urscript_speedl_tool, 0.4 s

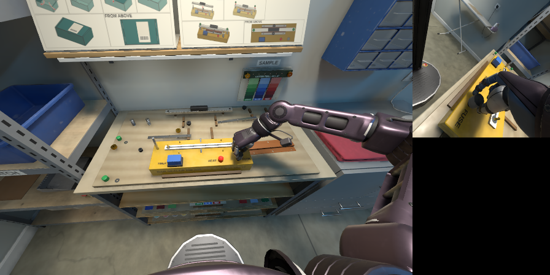R 126 429 293, 0 100 0, -99 0 -15, 2, tips 1 29 105, 26 50 106, 5 37 59, -8 35 52, -18 34 47. Base. Camera 542, 0 75 66, 100 0 0

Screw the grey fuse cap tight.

speedl(in_tool([0.000, 0.000, 0.000, 0.00, 0.00, 0.00]), a=5)
rq_move(255)
set_thumb([0.010, -0.002, -0.002])
set_index([-0.008, 0.003, -0.001])
set_middle([0.000, 0.000, 0.000])
set_ring([0.000, 0.000, 0.000])
set_little([0.000, 0.000, 0.000])
set_base([0.000, 0.000, 0.000])
